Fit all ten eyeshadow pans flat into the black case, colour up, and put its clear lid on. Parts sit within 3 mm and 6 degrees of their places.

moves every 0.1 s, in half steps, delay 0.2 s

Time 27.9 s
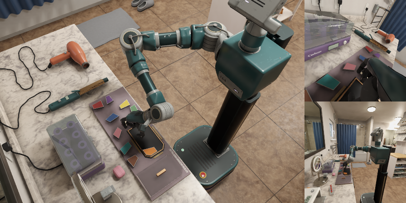C555 R475751386480596480426498567035t515512611i515581612m506543574r490540566l479539560e480679451

R469498532500560500500
R469498530500558500500
R469500530500558500500
R469500530500558500500
R469498530500558500500
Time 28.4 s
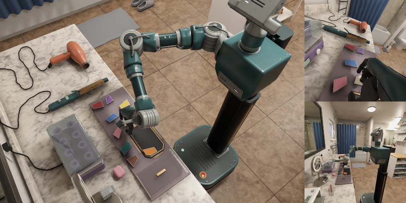C555 R466751395473596493470499595035t515512611i515581612m506543574r490540566l479539560e480682450

R468498531500558500500
R466500529500558500500
R466502529498558501500
R469504530498558501500
R471510529498554501500e499438472
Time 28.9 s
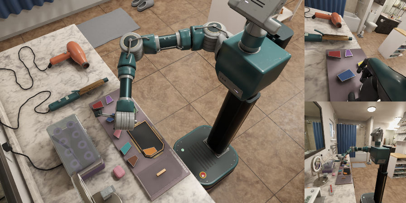C555 R457752403473596507522499598035t515512611i515581612m506543574r490540566l479539560e480685450

R480514520500538500500
R484510513499524503500
R497512507499510498500
hold
R503500501500500500500e500480486
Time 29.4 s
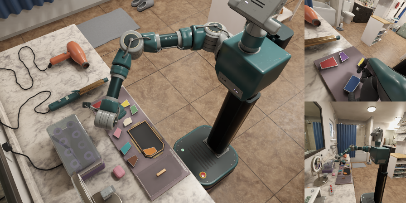C555 R452755408476596514550500587035t515512611i515581612m506543574r490540566l479539560e480679446

hold
R503496498
hold
R503502501
R501512502
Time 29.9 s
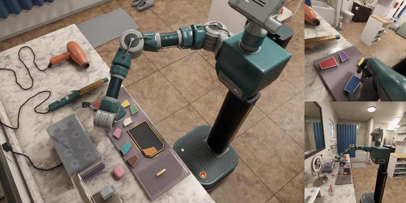C555 R452755408476596514550500586035t515512611i515581612m506543574r490540566l479539560e480676445

R502522499
R502524499
R502518499
R503510501
hold
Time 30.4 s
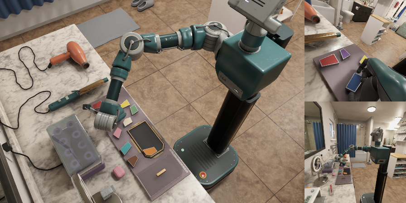C555 R452759408476596515550499587035t515512611i515581612m506543574r490540566l479539560e481678444

hold
Rt501503496i501497495
Rt501505495i501495495
hold
Rt501505498i501496499
Rt500502500m500500499r500500499l500500499
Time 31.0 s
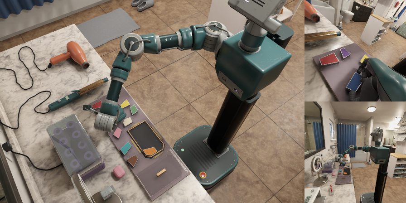C555 R452760408476596514550500587029t516516607i516578608m506543574r490540566l479539560e481679444

R503498501t500507500i501492498m500500497r500500497l501501498
Rt501512498i502487496l501500497
Rt501513498m500500497r500500497l501501497
Rt501515496i502486496m500500497r500500497
Ri502486495m500500497r500500497l501500498
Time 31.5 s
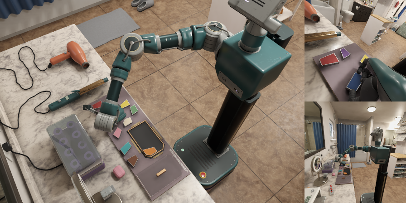C555 R452760408476596514550500587027t516517607i516576607m506543571r490540563l479539557e481679444

Rm500500497r500500497l500500498
Rm500500497r500500497l500500498
hold
R503496501m500500497r500501497l500501498
R503488501
R504476499500502500500
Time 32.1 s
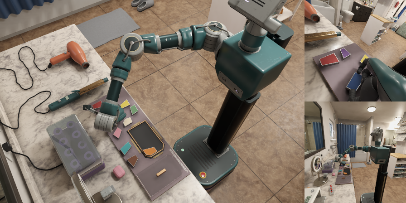C555 R452760408476596515550499587027t516518607i516576608m506544566r490540559l479540554e481679444

R506460498m500501498r499501499l500501499
R513452491500504500500
R537458469500510500500
R562472445501518502500m500501499r500501499l500501499
R578484430501524502500
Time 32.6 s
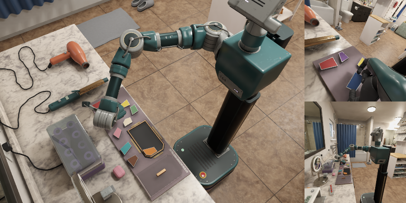C555 R453753408476596515552500586028t516518607i516576608m506544563r490542557l478541552e480675445

R585494425501526502500
R588500426503526501500
R589500425503526501500
R587500424501528502500
R585502425501526502500e527490432
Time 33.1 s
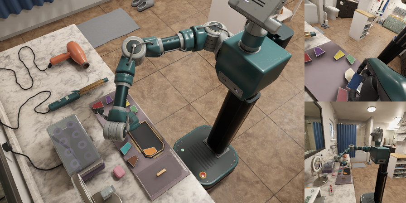C555 R471750391479596521567499574028t516518607i516576608m506545562r490542556l478542551e483677433

R575510436501524502500
R560514446501520502500
R540520469
R517518486497504499500
R506512498
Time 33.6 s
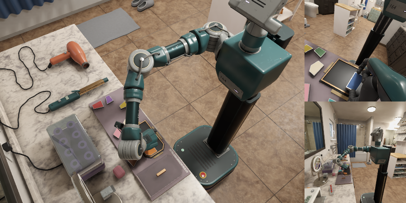C555 R492752373483595527583499556028t516518607i516576608m506545562r490542556l478542551e490679417

hold
hold
hold
R502504499
R501508497499500498500
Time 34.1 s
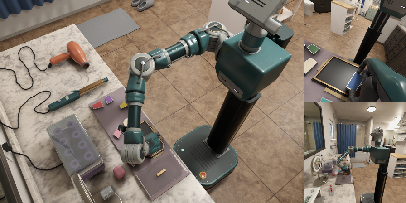C555 R493754372483595526583500556028t516518607i516576608m506545562r490542556l478542551e490680417

R502510496
R503510498
R504510499
R503508501
R502506499
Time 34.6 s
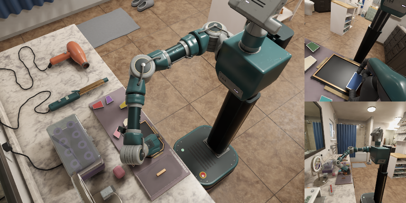C555 R493757371484595526583499556028t516518607i516576608m506545562r490542556l478542551e490682416

R502508499
R503508498
R502506496t501511497i502489497
Rt500504499i500496499
Rt500499500i500501500
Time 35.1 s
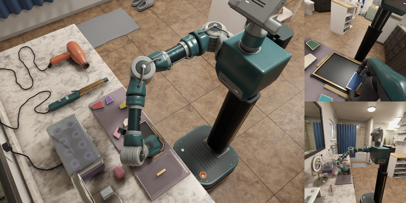C555 R493759371484595526583499556028t516518607i516577608m506545562r490542556l478542551e491683415

hold
Rt500498501i500502501
Rt499497502i499503502
Rt499496504i499504505
hold
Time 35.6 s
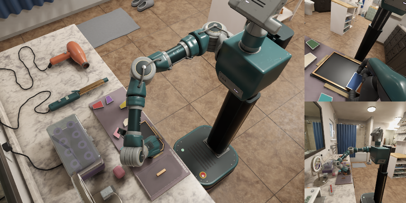C555 R493759371484595526583499556031t516516608i516578608m506545562r490542556l478542551e491683415

Ri500501502m500499505r500498503l500500502
Rt500499500m500499506r500498506l501498505
Rm500500506r500498506l501497506
Rm500500506r500500503l500499503
Rm500499505r500500502l500500502
R503498501m500499504r500500502l500500502
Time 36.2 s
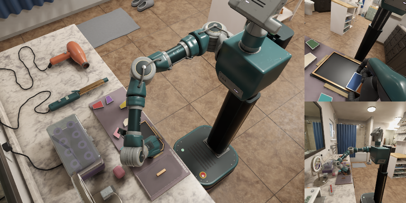C555 R493759371484595526583499556036t515512611i515581612m506545569r490540562l479540556e491683415

R503488501
R501478502500498500500m500500501r500500502
R494466509500486500500m500500501r500500502l500500501
R484462520500470500500r500500502
R474472529500454500500
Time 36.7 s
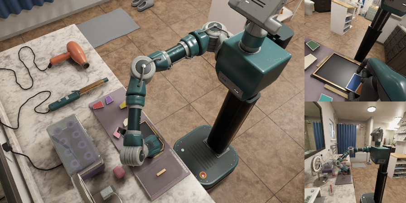C555 R492756371484595525582499557035t515512611i515581612m506544574r490540564l478540558e490681416

R466488536500446500500l501499501
R463498539500442500500
R461498540500440500500
R463498539500440500500
R463498539501440502500
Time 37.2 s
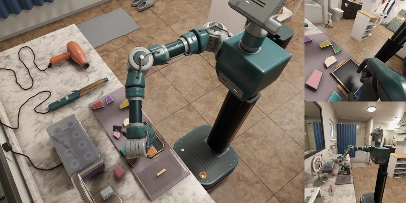C555 R484752379475596515550499587035t515512611i515581612m506543574r490540566l479539560e487674423

R464498540501440502500e487470539
R461498540502440499500e487468546
R461498540502440499500e488470551
R461498540500442500500
R461498540500442500500
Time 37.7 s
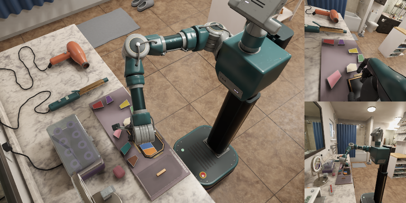C555 R474752388471596502503499600035t515512611i515581612m506543574r490540566l479539560e484668431

R461498540500440500500
R461498540500440500500e492488582
R461498540500440500500e491512604
R459498539500442500500e494538619
R460500541500442500500e503538622
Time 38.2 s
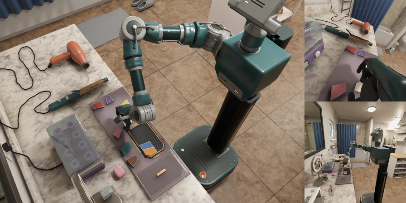C555 R464751398475596486451500587035t515512611i515581612m506543574r490540566l479539560e481662450

R459498539501440502500e514520613
R460498538501440502500e523520616
R460498538500440500500e531520613
R459500539500440500500e540530615
R458498537500440500500
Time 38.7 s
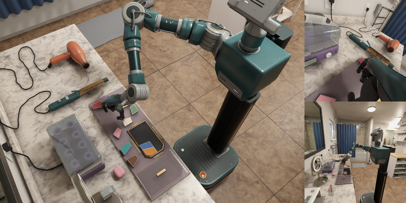C555 R453751407486596476414500550035t515512611i515581612m506543574r490540566l479539560e483668480

R459500539500440500500e543524584
R458498537500440500500e540518569
R458500537499440498500e534512552
R460502534499444498500e524510537
R465506530500448500500e514510522
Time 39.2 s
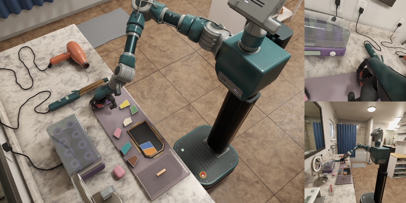C555 R443752417501596474400500498035t515512611i515581612m506543574r490540566l479539560e493673503

R473512525500458500500e507504507
R482516516498472501500e498502497
R493512507498486501500
R499506503
hold
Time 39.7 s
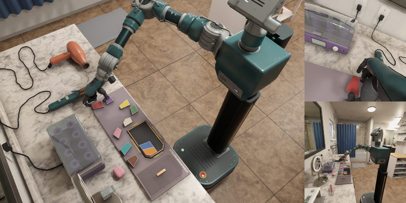C555 R434755425512596475409501458035t515512611i515581612m506543574r490540566l479539560e496675508

hold
R503500498
R506510498500498500500
R506520498
R504524499
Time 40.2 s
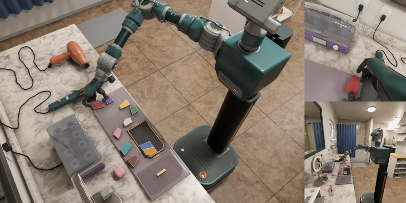C555 R434755425512596475410500457035t515512611i515581612m506543574r490540566l479539560e496675508

R503518498
R504508499498500501500
R504502499
hold
Rt500503497i500497496
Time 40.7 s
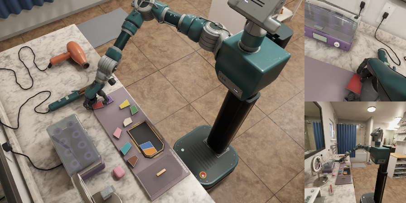C555 R434759425512596475410500456035t516513611i515581612m506543574r490540566l479539560e496676507

Rt501505495i501495495
hold
Rt501504498i501496499
Rt499502500i500498499
Rt499503500i500496499m500500498r500500498l500500498
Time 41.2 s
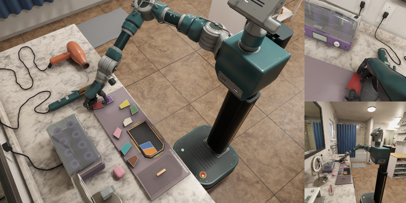C555 R434760425512596475410500456028t517517607i516577608m506543574r490540566l479539560e495676507

Rt500504500i501495499m500500497r500500497
Rt500504499l500500498
Rt501505499m500500498r500501498l500501498
Ri500495499m500500498r500501498
Rt500506499i500494499m500500498l500501498
hold
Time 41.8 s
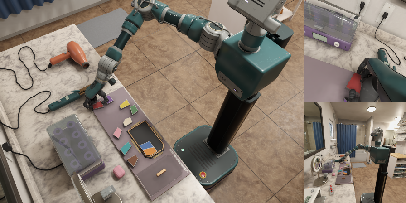C555 R434760425512596475410500456027t516518607i517576608m506544571r490540563l479540557e496676507

R504490499t500508498i501493498m500500498r500501498
R504480499
R505464497t500509498i501491498m500500498r500501498l500500499
R510456493
R530456476500498500500t500510498i501489497m500501498r500500498l500501498
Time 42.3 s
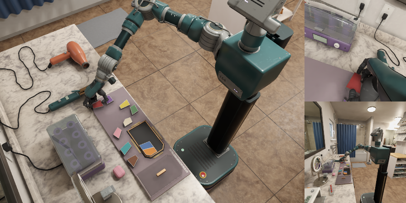C555 R434757425512596475410500456027t517518607i516577608m506544568r490542560l478540555e496676507

R554466458500496500500
R570480440500494500500t501511497i502488496m500501498
R580492433500494500500
R585500430500494500500t501513496i502487495r499501499l501500499
R586500427497494499500
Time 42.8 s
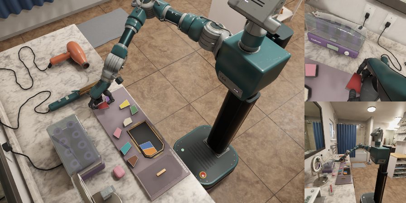C555 R445749416513596475411500454028t516518607i516576608m506545566r490542558l478541553e497674509

R586500427497494499500t500514496i502486495m500500499r500501498l500500499
R586498427497494499500e475502462
R585500430499494498500e472498454
R585502430499494498500t500515495m500500498l500501499
R584500428500494500500
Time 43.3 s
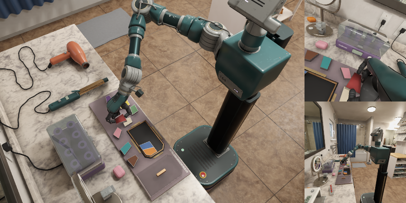C555 R466749397515595474414499449028t517518607i516576608m506545564r490543557l478541552e492676501

R584500431497494499500
R575508439
R561516451499496498500
R539518468
R519518485
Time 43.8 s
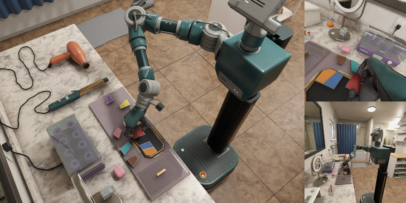C555 R487751380517595474416500446027t517518607i516577608m506545562r490543556l478542551e484678486

R506512498
hold
hold
hold
R503502498498498501500
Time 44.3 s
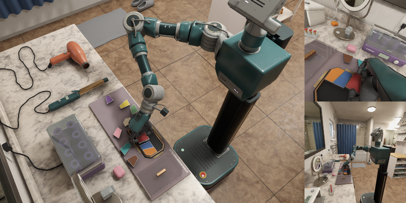C555 R490754377518595474417500445027t517518607i516577608m506545562r490543556l478542551e483682480

R503506498497496502500
R503510501497496502500
R503512501
R502508499
R503506498
R503506498i503485494
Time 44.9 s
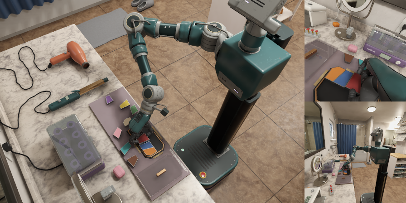C555 R490756377517595473418498443027t517518607i516577608m506545562r490543556l478542551e483683481

R502510499e498496494
R502508499e499500496
R501506497t499511497i501488496e500504500
Rt500504499i500496499e501502497
Rt500499500i500501500
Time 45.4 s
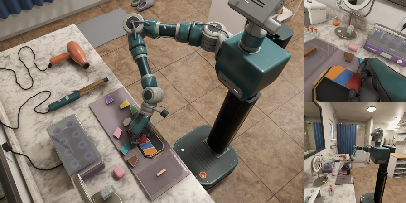C555 R490758377517595473418498443027t517519607i517577608m506545562r490543556l478542551e483684480

Rt500499500i500502500
Rt499498501i500503500
Rt499497502i499503502
Rt499496503i499504504
Rt500496504m500500501
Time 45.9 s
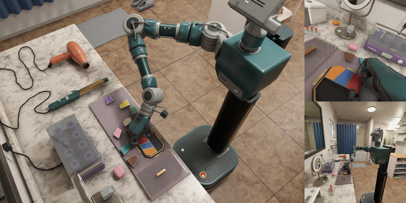C555 R490758377517595473418498443029t516517607i516578608m506545562r490543556l478542551e483684480

Rt500498502i500501502m500499505r500498504l500500503
Rm500498507r500499504l501498505
Ri500499500m500498508r500497505l501496504
Rt499500500m500500506r500499506l501498504
Rm500501504l500500502
